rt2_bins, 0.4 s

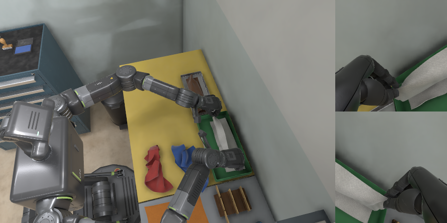R 715 -118 129, 21 0 -98, 98 -1 21, 0, tips 15 40 126, 21 53 126, 3 49 127, -12 47 122, -28 49 109. L 720 119 120, 21 0 -98, -98 1 -21, 0, tips 15 -40 125, 22 -52 126, 4 -51 125, -12 -47 121, -27 -48 110. Base. Camera 431 -357 1037, 7 51 -86, 97 -23 -6

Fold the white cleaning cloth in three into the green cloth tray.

0 113 128 115 127 136 128 255 128 128 128 128 128 128 128 128 128 128 128 128 128 128 128 113 128 115 128 136 128 255 128 128 128 128 128 128 128 128 128 128 128 128 128 128 128 128 128 128
